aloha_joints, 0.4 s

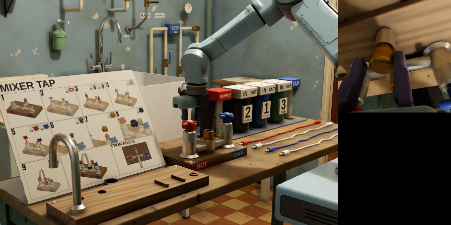R joints 30 53 47 96 -64 61 -154, 610 -15 75, 1 0 -100, -12 -99 0, 37. Torso joints 536. Base. Camera -325 1041 399, 69 -69 -20, -71 -71 0
[0.531, 0.929, 0.813, 1.670, -1.116, 1.068, -2.690, 0.51, 0.536, 0.000, 0.000, 0.000]

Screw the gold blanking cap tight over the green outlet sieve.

[0.529, 0.930, 0.811, 1.669, -1.116, 1.066, -2.690, 0.28, 0.536, 0.000, 0.000, 0.000]
